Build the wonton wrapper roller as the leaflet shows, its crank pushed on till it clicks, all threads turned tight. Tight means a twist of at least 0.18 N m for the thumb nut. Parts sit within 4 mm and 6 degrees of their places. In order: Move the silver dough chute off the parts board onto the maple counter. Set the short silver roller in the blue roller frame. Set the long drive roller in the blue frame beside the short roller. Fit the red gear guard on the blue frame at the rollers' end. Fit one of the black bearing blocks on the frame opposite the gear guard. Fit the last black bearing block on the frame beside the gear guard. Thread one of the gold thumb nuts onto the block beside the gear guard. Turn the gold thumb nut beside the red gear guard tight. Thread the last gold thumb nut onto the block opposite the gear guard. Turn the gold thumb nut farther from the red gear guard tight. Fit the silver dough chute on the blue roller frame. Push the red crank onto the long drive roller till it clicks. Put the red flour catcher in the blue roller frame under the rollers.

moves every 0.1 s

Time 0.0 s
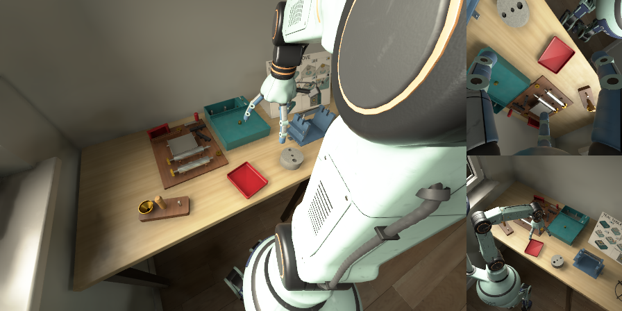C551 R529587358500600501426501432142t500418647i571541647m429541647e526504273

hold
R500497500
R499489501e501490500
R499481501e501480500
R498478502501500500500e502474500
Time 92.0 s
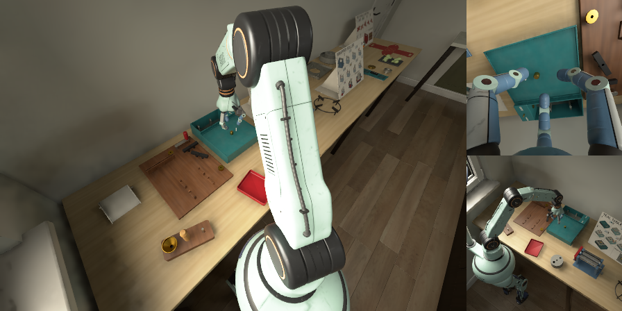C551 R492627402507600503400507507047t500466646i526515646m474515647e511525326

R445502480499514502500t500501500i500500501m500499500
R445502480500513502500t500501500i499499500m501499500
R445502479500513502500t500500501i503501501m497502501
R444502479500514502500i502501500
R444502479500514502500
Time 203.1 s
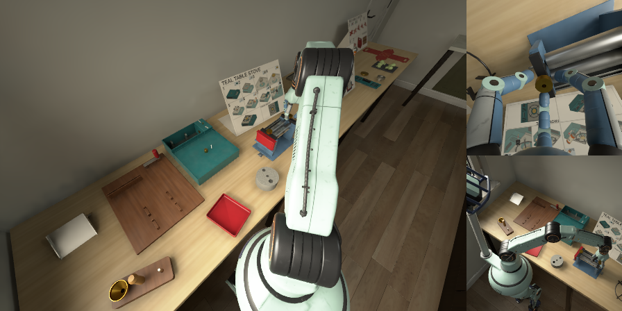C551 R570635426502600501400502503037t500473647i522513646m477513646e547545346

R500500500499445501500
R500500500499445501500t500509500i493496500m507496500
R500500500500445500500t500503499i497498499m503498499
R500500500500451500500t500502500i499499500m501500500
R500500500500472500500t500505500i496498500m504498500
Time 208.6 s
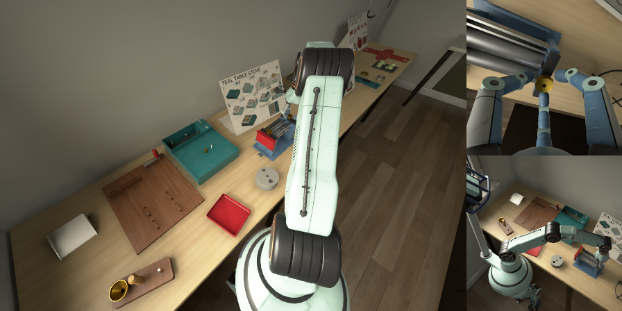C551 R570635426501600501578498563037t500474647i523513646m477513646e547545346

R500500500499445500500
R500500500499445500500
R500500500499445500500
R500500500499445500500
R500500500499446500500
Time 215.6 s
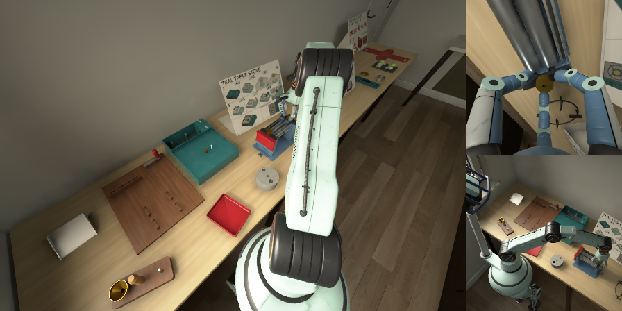C551 R570635426501600501506499600036t500474646i523513646m477513646e547545346

R500500500500446500500
R500500500500445500500
R500500500499445500500
R500500500499446500500
R500500500499445500500
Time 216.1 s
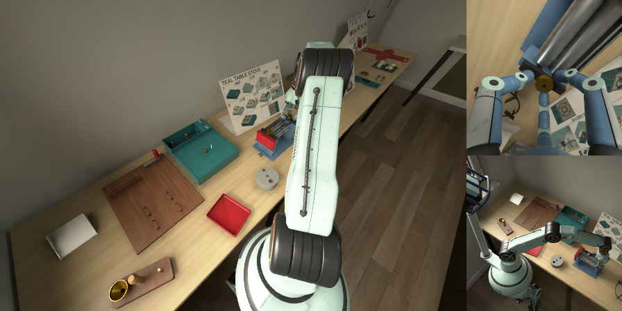C551 R570635426501600501418500557036t500474646i523513646m477513646e548545346

R500500500499445500500
R500500500499446500500
R500500500500446500500
R500500500500445500500
R500500500499445500500t500510500i492495500m509495500
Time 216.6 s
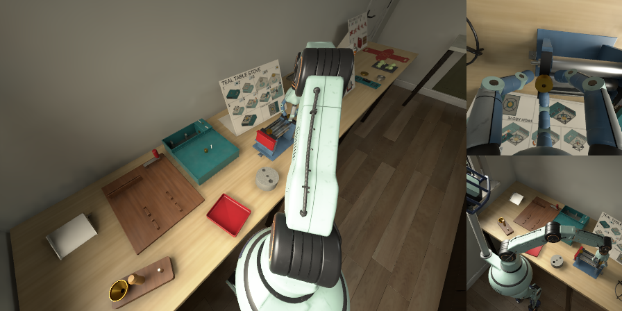C551 R570635426501600501405501469036t500474646i523513646m477513646e548545346

R500500500499445500500t500511500i491495500m510495500
R500500500500456500500t500501499i499499499m502499499
R500500500500477500500t500505497i493496496m507496496
Rt500512494i486491492m515491491
Rt500517492i481489489m520489488
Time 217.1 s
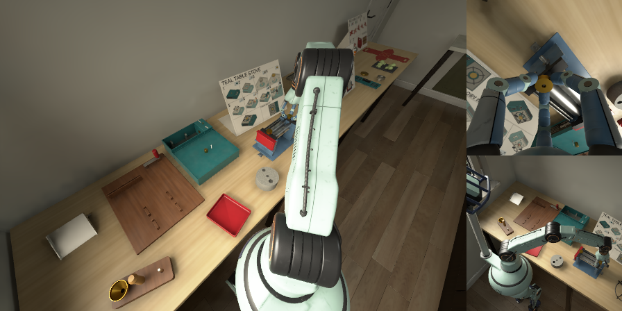C551 R570635426501600501449501414022t500481646i516509645m484509646e548545346

R500499500500500500500i482490490
Rm519489489
R499499500500510500500
R499499500500532500500
R500499500501549500500
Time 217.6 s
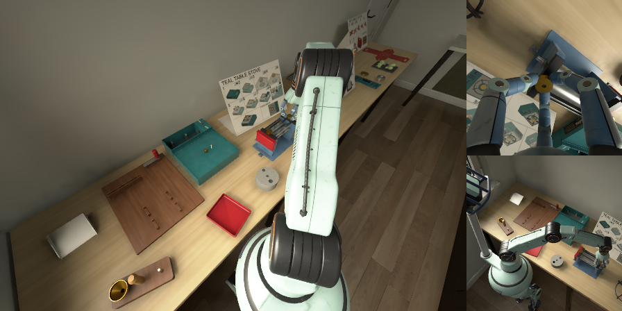C551 R570635426501600501425501433021t500482645i517508645m485510645e547545346

R500499500501554500500
R500499500501555500500
R500499500500555500500
R500499500500555500500t500514493i481492490m517487489
R500499500501555500500
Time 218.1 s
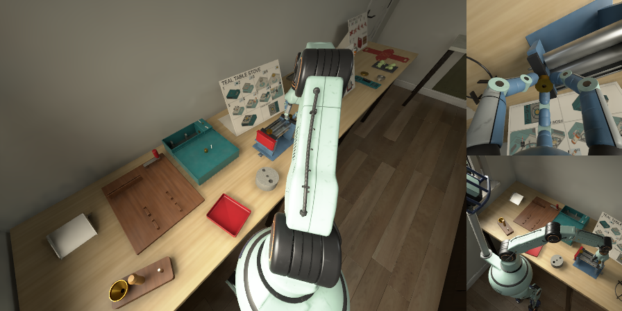C551 R570635426501600501404501529021t500481645i516508645m484509645e548546346

R500499500501555499500
R500499500501555500500
R500499500501555500500
R500499500501555500500
R500499500500555500500
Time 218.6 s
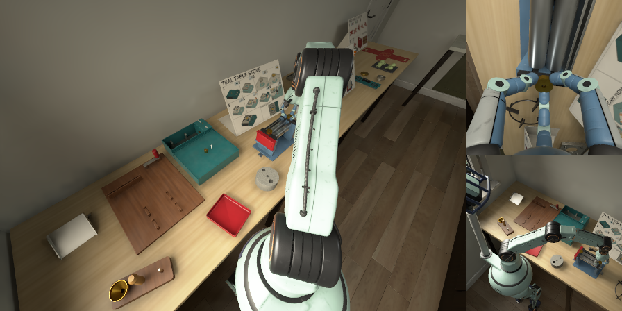C551 R570635426501600501476499597021t500481645i516509645m484509645e547545346

R501499500500555500500
R501499500501555500500
R500499500501555500500
R500499499501554500500
R500499499501555500500
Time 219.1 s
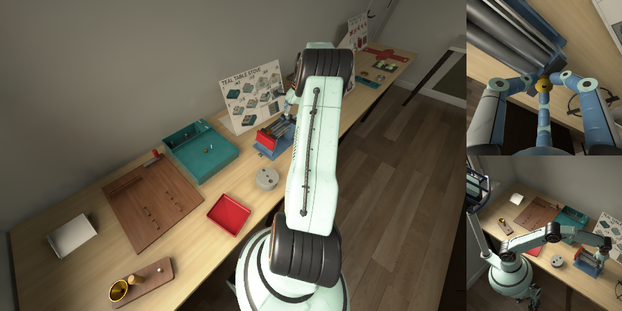C551 R570635426501600501570499571021t500482645i516509645m484509646e547545346

R500499499501555500500
R500499499500555500500
R500499499500555500500
R500499499501556499500
R500499499501555499500
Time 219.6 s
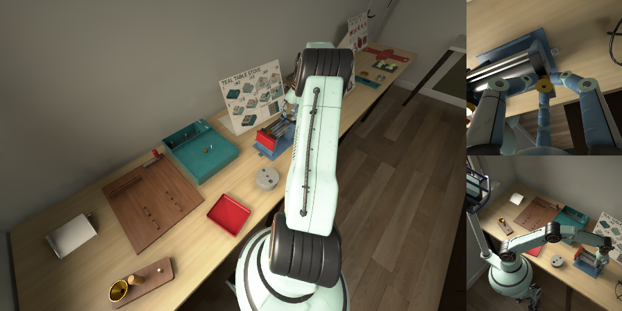C551 R570635426501600501597499476021t500482645i516509645m484509646e547545346

R500499499501554500500
R500499499500555500500
R500499499500555500500
R500499500501555500500t500508496i490495495m510493494
R499499500501556500500t500501500i499500500m501499500
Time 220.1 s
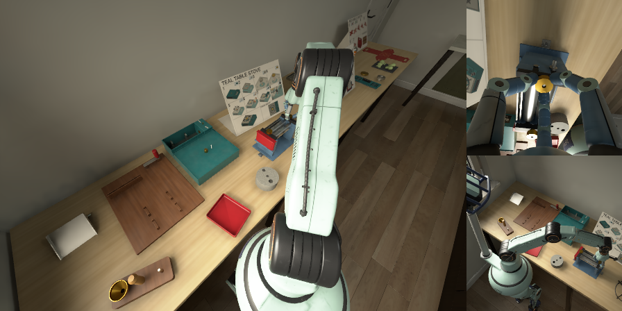C551 R570635426501600501530501405022t500481646i516509645m484509646e548545346

R499499500501545500500t500498500i502501500m499501500
R500500500500523500500t500496500i503502500m497502500
Rm496501500
Rm497501500
R500500500500500500500t500498500i502502500m497501500
Rt500498501i502502501
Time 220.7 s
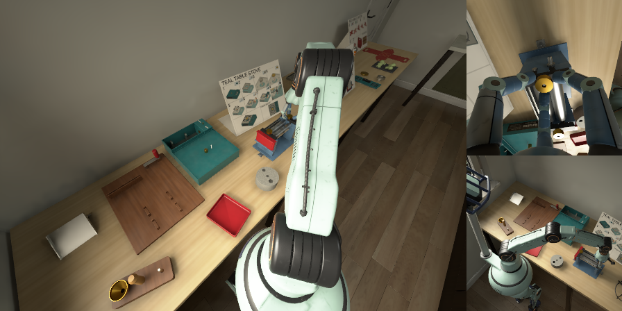C551 R570635426501600501499501400032t500476646i520511645m479512646e548545346

Rt500497501i502502501m498501501
R500500500500490500500i502501501
R500500500500468500500
R500500500499452500500i501501500
R500500500499446500500
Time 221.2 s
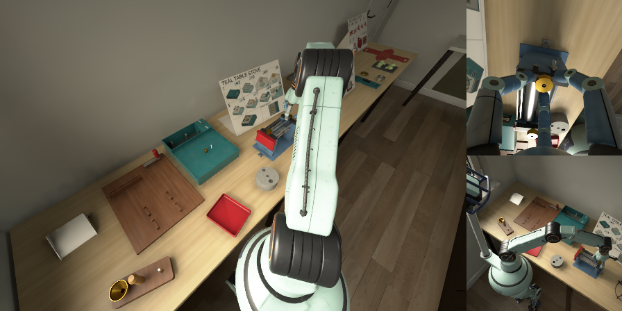C551 R570635426501600500548500412036t500474647i523513646m477513647e548546347

R500500500500445500500
R500500500500445500500
R500500500499446500500
R500500500499446500500
R500500500499446500500
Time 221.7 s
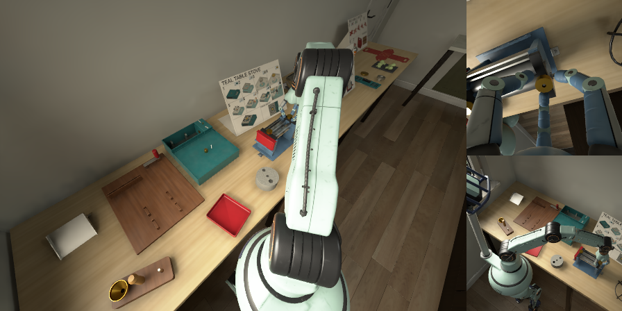C551 R570635426501600501600499497037t500474647i523513646m477513647e548545346

R500500500499445500500
R500500500499446500500
R500500500499445501500
R500500500499445501500
R500500500500445500500
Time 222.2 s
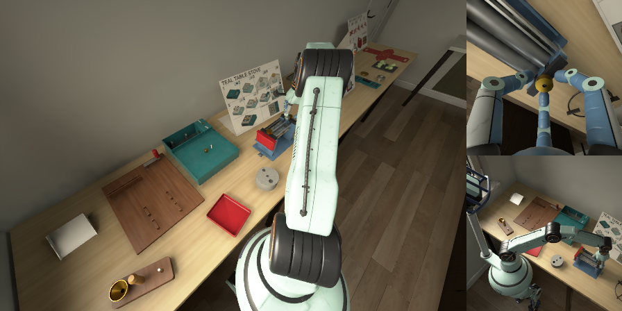C551 R570635426501600500563499578037t500474647i523513646m477513647e548546347

R500500500500445500500
R500500500499446500500
R500500500499445500500
R500500500499445500500
R500500500499446500500
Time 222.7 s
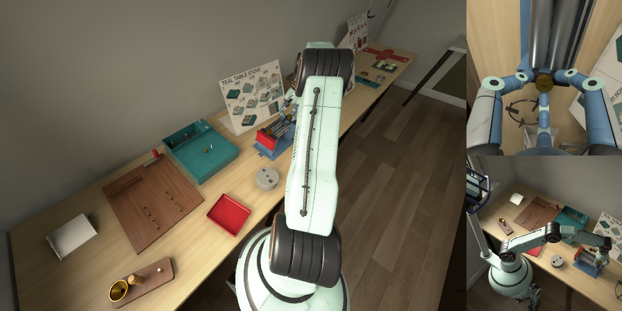C551 R570635426501600501457500590037t500474647i523513646m477513647e548545346

R500500500499446500500
R500500500499445500500
R500500500499445500500
R500500500500445500500
R500500500500446500500
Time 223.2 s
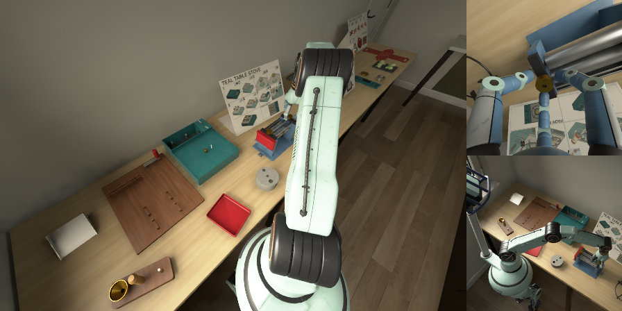C551 R570635426501600501400501510037t500474647i523513646m477513647e548545346

R500500500499446500500
R500500500499445500500
R500500500499445500500t500511500i491495500m510495500
R500500500499445500500t500506498i494496498m508496497
R500500500500455500500t500515494i482489491m519489490
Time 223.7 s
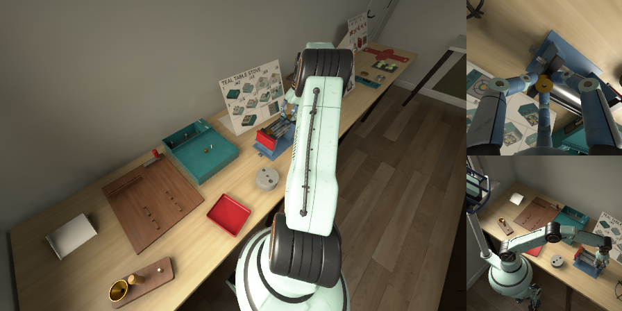C551 R570635426501600501439501421024t500480646i517510646m483510646e548546347

R500500500500476500500t500522488i473484482m528484481
Rt500525486i471483479m531483478
Rt500519490i477487486m525486484
Rt500516492i481489489m522488487
hold
R500499500500503500500
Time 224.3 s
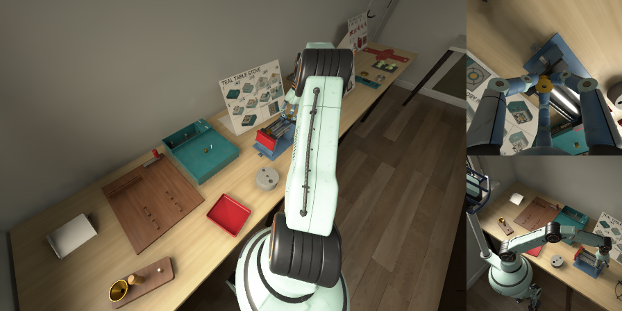C551 R570636426501600501449501414021t500482645i516509645m484509645e547545346

R500499500500521500500
R500499500501542500500
R500499500501552500500i479490488
R500499500501555500500t500518490i476489485m524484484
R500499500500554500500t500521489i473488483m526483482
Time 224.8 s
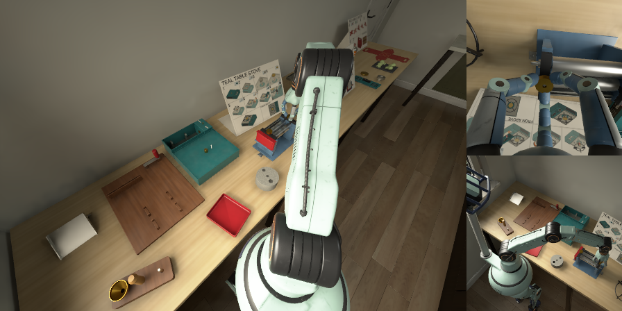C551 R570636426501600501405502470020t500482645i517508645m485510645e548545346

R500499500500554500500t500523487i470486480m529481479
R500499500501555500500
R500499500501555500500
R500499500501555500500m529481478
R500499501501554500500
